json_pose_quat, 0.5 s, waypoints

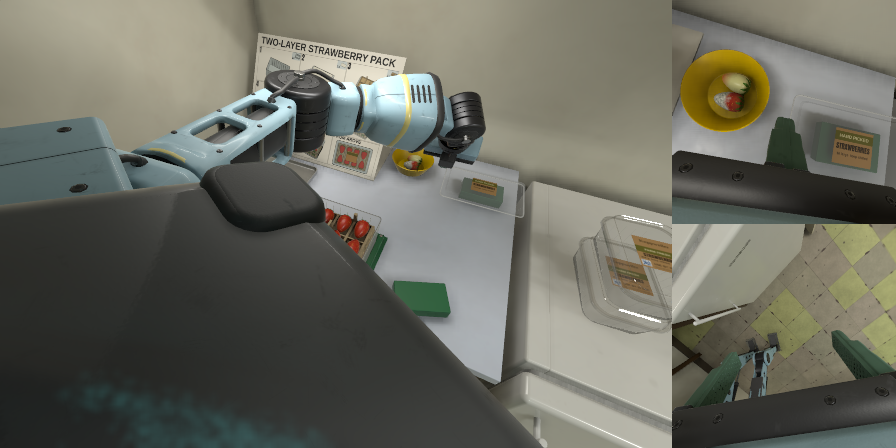R 349 -383 192, 9 5 -99, -5 -100 -5, 110. L 700 370 72, 46 27 -85, 51 -86 0, 0. Base. Head 53 50. Camera 124 62 526, 39 52 -76, 80 -60 0
{"right": {"position": [0.349, -0.383, 0.192], "rotation": [0.025, -0.998, 0.025, -0.044], "gripper": 0.110}, "left": {"position": [0.700, 0.370, 0.072], "rotation": [0.071, -0.928, -0.253, -0.265], "gripper": 0.000}, "base": [0.000, 0.000, 0.000], "head": [0.928, 0.866]}

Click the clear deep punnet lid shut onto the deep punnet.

{"right": {"position": [0.412, -0.387, 0.163], "rotation": [0.105, -0.978, 0.065, -0.170]}}
